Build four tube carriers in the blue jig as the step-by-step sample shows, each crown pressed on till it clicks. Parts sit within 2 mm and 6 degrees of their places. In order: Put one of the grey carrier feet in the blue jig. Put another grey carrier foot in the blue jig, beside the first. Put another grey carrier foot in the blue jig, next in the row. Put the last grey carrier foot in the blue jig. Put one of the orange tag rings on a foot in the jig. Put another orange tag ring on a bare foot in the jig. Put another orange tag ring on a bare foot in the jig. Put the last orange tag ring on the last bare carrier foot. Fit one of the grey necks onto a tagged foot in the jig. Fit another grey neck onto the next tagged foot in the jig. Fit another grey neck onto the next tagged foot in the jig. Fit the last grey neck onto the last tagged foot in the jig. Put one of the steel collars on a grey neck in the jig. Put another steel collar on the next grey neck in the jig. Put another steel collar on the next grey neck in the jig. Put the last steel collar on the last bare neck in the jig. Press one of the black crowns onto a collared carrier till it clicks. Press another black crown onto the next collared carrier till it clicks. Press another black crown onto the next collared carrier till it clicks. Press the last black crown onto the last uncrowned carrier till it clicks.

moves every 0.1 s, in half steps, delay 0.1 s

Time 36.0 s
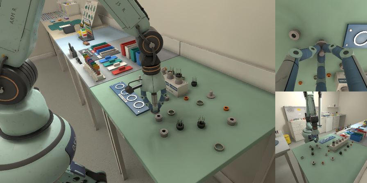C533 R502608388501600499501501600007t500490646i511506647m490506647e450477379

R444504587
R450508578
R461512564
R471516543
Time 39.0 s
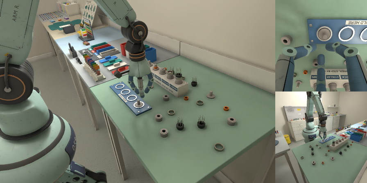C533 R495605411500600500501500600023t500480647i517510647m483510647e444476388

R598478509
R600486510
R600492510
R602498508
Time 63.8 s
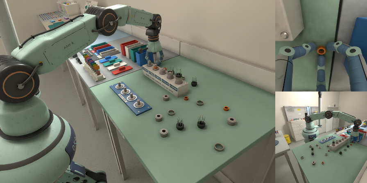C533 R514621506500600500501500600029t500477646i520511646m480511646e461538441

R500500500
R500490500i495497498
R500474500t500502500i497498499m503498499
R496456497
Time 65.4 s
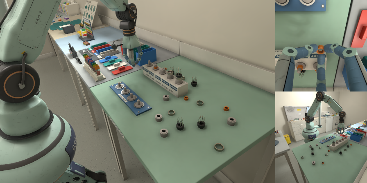C533 R483601472500600501501499600015t500483645i513508645m487507645e444487417

R436522432m503497498
R441522437
R451520448
R463516460m504498498
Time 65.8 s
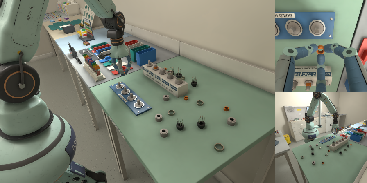C533 R469606458500600501501499600015t500483645i512508645m487507644e438480409

R475512473
R487506485
hold
R500500500
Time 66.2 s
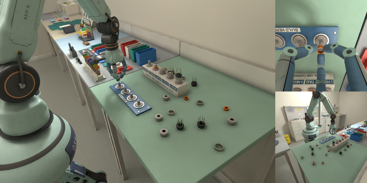C533 R464608453500600500501500600014t500483645i512507645m487507644e436478407

hold
R500502500
R500512502
R501522504
R501522504
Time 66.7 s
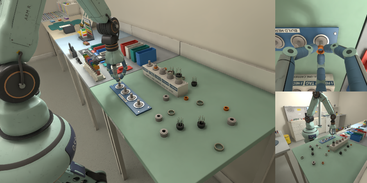C533 R464610453500600500501500600014t500483645i512507645m487507644e437478408

R500518502
R498520500
R500526500
R502526500
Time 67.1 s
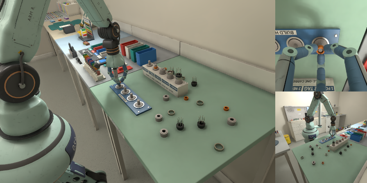C533 R464615453500600500501500600014t500483645i512507645m487507644e439480411

R500522500t500503499i497498499m503499499
R500510500t500501500i499499500m501500500
Rt500499500i501501500m499500500
Rt500497500i502501500m498501500
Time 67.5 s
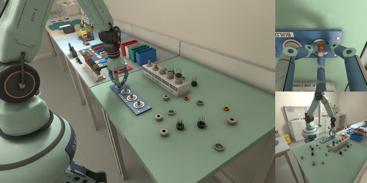C533 R464618453500600500501500600015t500483645i513508645m487508645e441483413

hold
hold
R500498500i502501500m498501500
R500484500
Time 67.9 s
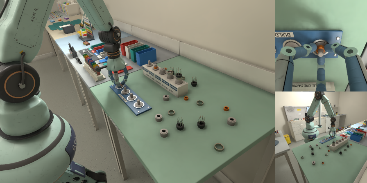C533 R464618453500600500501500600019t500480645i514509645m485508645e441483413

R504468503t500499501i503501501m498501501
R516454511500502500500t500498501i503501501m497502501
R535448521500504500500i503502501
R557448534500504500500m497502501
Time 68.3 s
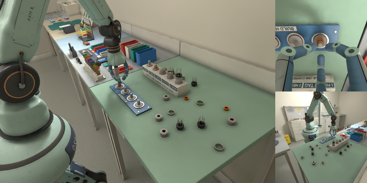C533 R467611455500600500502500600024t500479646i517510645m483510645e439480410

R571452544500504500500t500499501i502501501
R580460550500504500500
R582466551500504500500
R584472551500504498500
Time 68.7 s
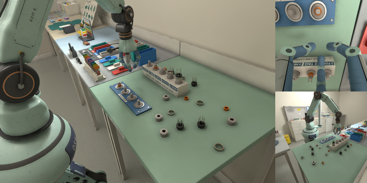C533 R482601465499600500505500600028t500478647i519511646m481511646e442482411

R586478552500504498500
R586486552500504500500
R585494553500504500500
R587504556500504498500
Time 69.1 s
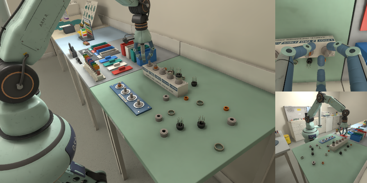C533 R501596476499600500508500600028t500478647i519511646m481511646e450492417

R585514553500504498500
R580532550500504498500
R571550544502504498500
R553562533502504498500
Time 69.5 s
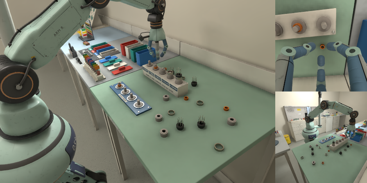C533 R519601487499600499511501599028t500478647i519511646m481511646e461511427

R533566521503504496500
R516556511501504496500
R507540504
R502522502
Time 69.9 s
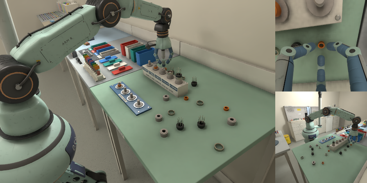C533 R526614491500600499514501599028t500478647i519511646m481511646e466528432

hold
R500498500
hold
hold
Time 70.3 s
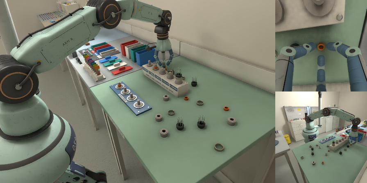C533 R526616491500600500514500599028t500478647i519511646m481511646e466530433

hold
R504518501
R508534502
R506532503
R502520500
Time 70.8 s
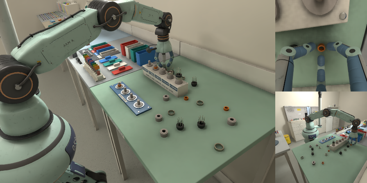C533 R527619491500600500514500599028t500478647i519511646m481511646e467533433

hold
hold
Rt500505500i496498500m503498500
hold
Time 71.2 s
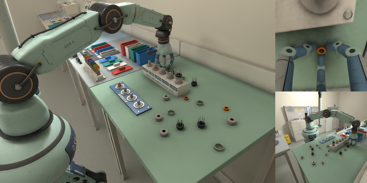C533 R527621491500600500514500599028t500479647i519511646m481511646e467534433

Rt500505500i496498500m503498500
Rt500505500i496498500m504498500
Rt500505500i496498500
Rt500505500i496498500m504498500
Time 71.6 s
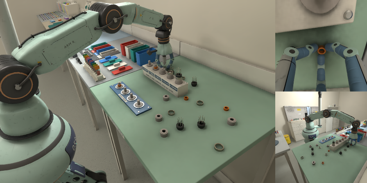C533 R527621491500600500514500599019t500484647i515509646m484509646e467534433

R500504502t500501500i499500500m501500500
Rt500503498i495497497m504497498
Rt500506496i491495495m508495495
hold
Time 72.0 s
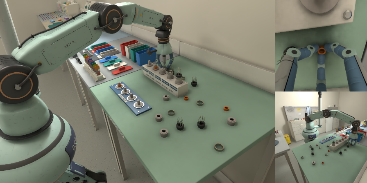C533 R527621492500600500514500599016t500486647i514508647m485509647e467534433

R500500500
R500490500i492496496m507497497
R500474500
R495452495500498500500
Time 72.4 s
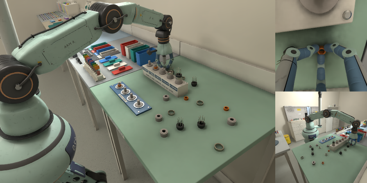C533 R527621492500600500514500599014t500487646i513508646m486507646e467534433

R488436487500496502500
R473428472500496502500
R457426459500496500500
R443436446500496500500
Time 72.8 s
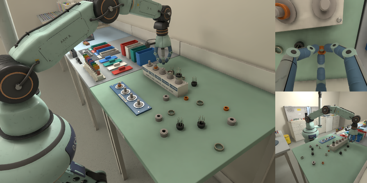C533 R524608489500600500512500599014t500487646i513508646m486508646e465521430

R433454436500496500500
R428470429500496502500
R426482428500496502500
R425494426498496502500
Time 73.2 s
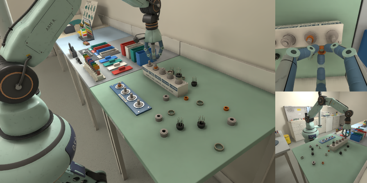C533 R510597475501600501509499600014t500487646i513508646m486508646e455497419

R425500426498496502500
R424508428500496502500
R424514428500496502500
R426520428498496502500
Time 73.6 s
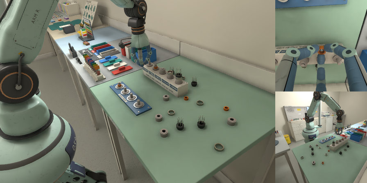C533 R493597459501600501506499600014t500487646i513508646m486508646e445483408

R428526429498496502500
R437530439498496502500i493495496
R447532449500496502500
R464532464500496500500
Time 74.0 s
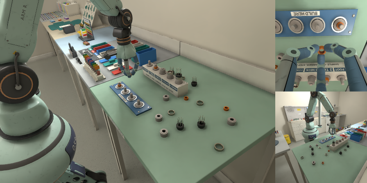C533 R478602444500600500503500600014t500487646i513508646m486508646e439476400

R480528480
R491518492
hold
R500500500
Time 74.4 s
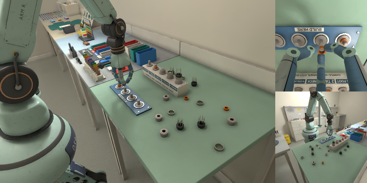C533 R472608439500600500501500600014t500487646i514508646m486508646e438476400

hold
R500502500
R500512500
R500522498
R500520498
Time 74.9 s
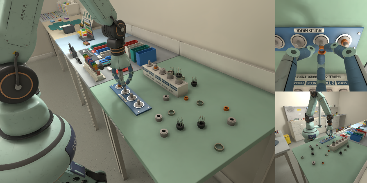C533 R472610439500600500501500600014t500487646i514508646m486508646e439476401

R500516498
R500520500
R500526500
R500526500
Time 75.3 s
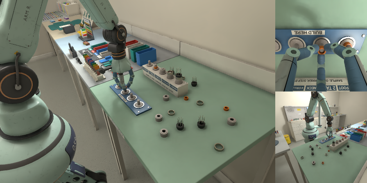C533 R472615438500600500501500600014t500487646i514508646m486508646e441478403

R500522500t500504499i494496497m505497498
R498512500t500501499i498499499m502499499
Rt500499500i501501500m499501500
Rt500497500i503502500m497502500
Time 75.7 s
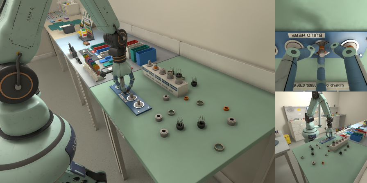C533 R472618438500600500501500600015t500486646i514508646m486508646e444480405

Rt500495500i505503500m496503500
Rt500492500i506503500m494503500
Rt500494500i506504501m494504501
hold
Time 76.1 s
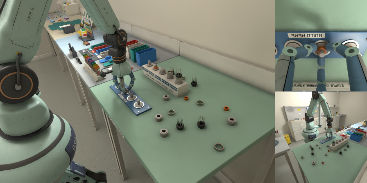C533 R472618438500600500501500600026t500480646i518510646m482511646e444481405

R500498500i501501501m499500501
R500484500500496500500i499499500m501499500
R502466498500494500500
R506448489500490502500i499499500
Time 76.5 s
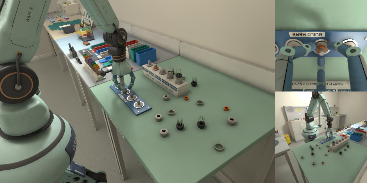C533 R472616438500600500499500600030t500478646i520512647m480512647e443480404

R513436474502488502500
R530440451504486501500
R546454430504486501500
R561472420504484503500
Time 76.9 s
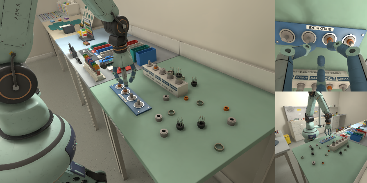C533 R476603431499600502490498599029t500478646i520511647m480511646e437474395

R568488422504484503500
R579500430504486501500
R585508439504486501500
R591514453504484501500
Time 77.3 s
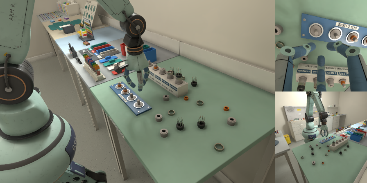C533 R492601415497600506479493598029t500478646i520511647m480511646e440473387

R596520466504484501500
R597524482504486501500
R599526495504486499500
R598530507504486499500
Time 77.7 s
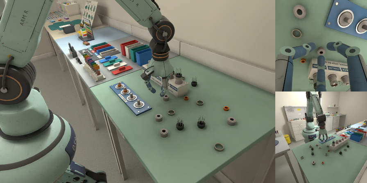C533 R513605408494599510468489594029t500478646i520511647m480511646e455482386

R597530517504486499500
R587528523504486499500
R572526526504486499500
R551522522504490499500
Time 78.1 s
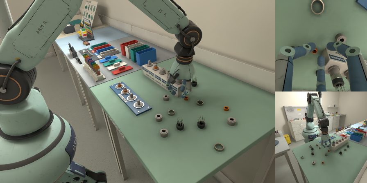C533 R533612412492599512458486590029t500478646i520511647m480511646e470496388

R533518517504494499500
R517510509
R506504503
R500500500500500498500
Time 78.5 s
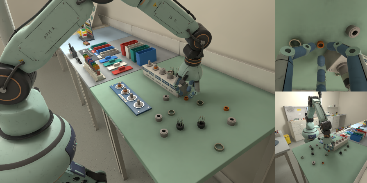C533 R540615415492599514454484587029t500478646i520511647m480511646e476504390

hold
hold
R499516504
R501530506
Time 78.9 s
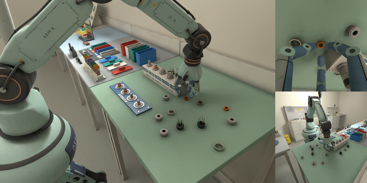C533 R540615415493599514454484587029t500478646i520511647m480511646e475503390

R501528504
R500516502
R498508502
hold
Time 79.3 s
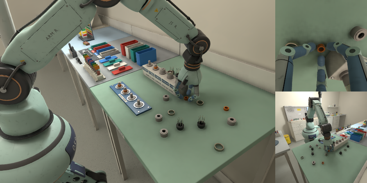C533 R540620416493599514454484587029t500478646i520511647m480511646e477506391

R500500500
Rt500504500i496498500m504498500
Rt500502500i496498499m503498499
Rt500503500i497498500m503498500
Ri497498499m503498499
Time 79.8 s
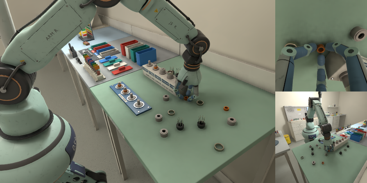C533 R540620416493599514454484587023t500480646i517509646m483510646e477506391

Rt500505498i493496497m507496497
Rt500501500i498499500m501500500
R500500498498500500500t500503499i496498498m504498498
R503502494493500496500t500499501i501501501m499501501
R505504493485500491500t500499501i503502501m498501501
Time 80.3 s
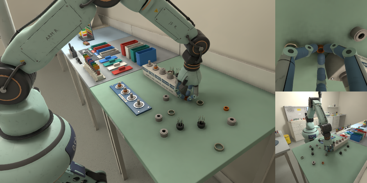C533 R540620416493599514454485588016t500483645i513507645m486508645e477506391

R504506491482500490500i504502502m497502502
R506506491483500491500t500496501i506504502m494503502
R504504493489500494500i504502501m496502501
Rt500495500
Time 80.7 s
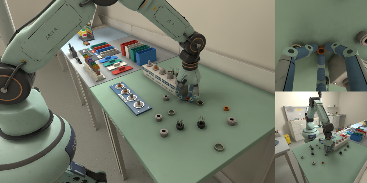C533 R541621414499600502453498588020t500483646i516509646m484509646e476505393

Rt500496500i503501500
hold
R500502500t500504500i497498500m504498500
Rt500504500i497498500
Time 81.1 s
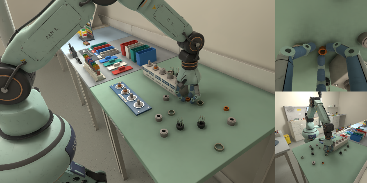C533 R541621413500600500453500589027t500478646i518511646m482511646e476505393

Rt500504500
Rt500504500i497498500m504497500
Rt500504500i497498500m504497500
Rt500504500i501500500m502499500
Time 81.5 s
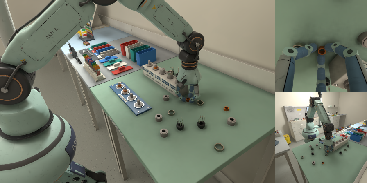C533 R541621413500600500453500589019t500482646i515509646m485509647e476505394

Rt500504500i501501500m499501500
Rt500501500i498499499m502499499
Rt500503498i493496497m507496497
Rt500504497i490494495m510494495
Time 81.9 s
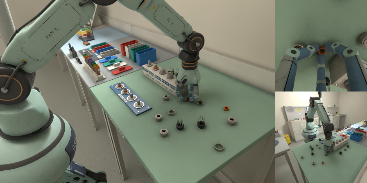C533 R541621413501600500453500589016t500486647i515509646m486508647e476505393

R498496498i491495496
R496486497500504502500t500505498m509496496
R483476491500510500500
R461474480500516500500i492497497
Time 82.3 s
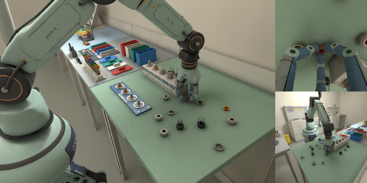C533 R541620413500600500455500589014t500486646i514507646m487507646e475504393

R436476475500518500500
R416478479500518500500
R403480493500518502500
R400482509500520502500
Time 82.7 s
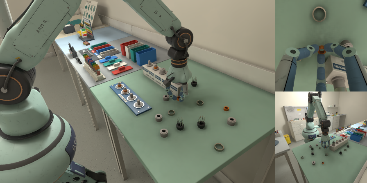C533 R528615408501600500466500594014t500486646i514508646m487507646e467493390

R401484525500520502500
R405486536500518502500
R408488543500518502500
R409488547500518502500
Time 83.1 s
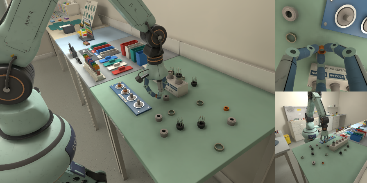C533 R506611413501600500480500598014t500486646i514508646m487507646e454482391

R411490546502518502500
R420492535502518502500
R434492526500516500500
R452494517500512500500
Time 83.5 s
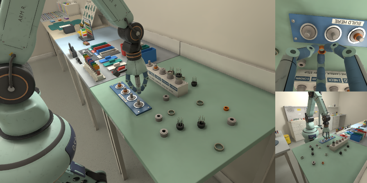C533 R487609422500600500494500600014t500486646i514508646m487507646e444477394

R472498509502508502500
R487500504
hold
hold
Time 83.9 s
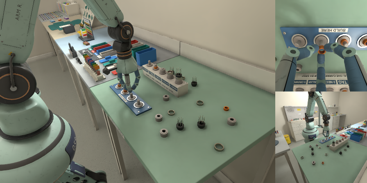C533 R479608424500600500501500600014t500486646i514508646m487507646e440475394

Ri491496496m509497496
R502506498
R502518498
R502522498
R502518500
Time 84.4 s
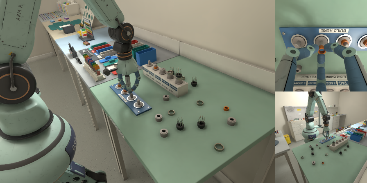C533 R480610424500600500501500600014t500486646i514508646m487507646e442476394

R500518500
R500524500
R500526500
R500524500
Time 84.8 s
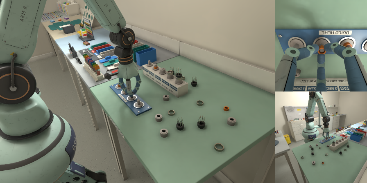C533 R480615424500600500501500600014t500486646i514508646m487507646e445478397

R500516500t500502499i495498498m504498498
R500506500t500499500i499500500m501500500
Rt500498500i502501500m498501500
Rt500496500i504503500m496502500
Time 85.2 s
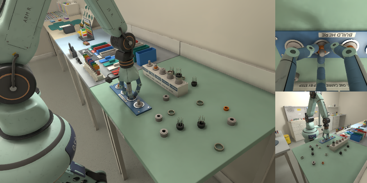C533 R480618424500600500501500600015t500485646i514508646m487507646e447480398

Rt500494500i506504500m494504500
Rt500494500i506504500m493504500
Ri506504501m493504501
Ri503502501m497502501
